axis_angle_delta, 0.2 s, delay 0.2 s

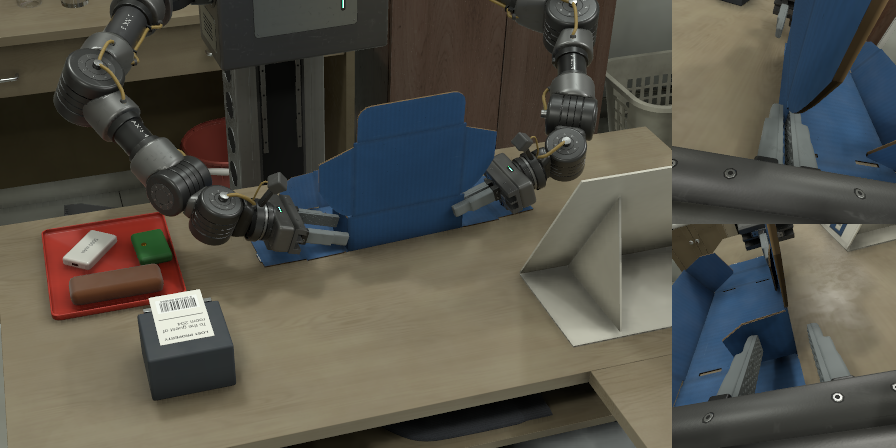R 640 -124 45, 6 95 -31, 100 -6 0, 46. L 647 97 45, -1 -95 -31, -100 1 0, 5. Base. Camera 2052 -633 1045, -79 28 -55, 34 94 0

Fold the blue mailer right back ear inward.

right position: 0.6 3.0 0.0; rotation: 0.00 0.00 1.00 3.4; gripper: 0.6
left position: 0.1 0.0 0.0; rotation: 0.16 -0.47 0.87 0.7; gripper: 0.1
base: 0.0 0.0 0.0
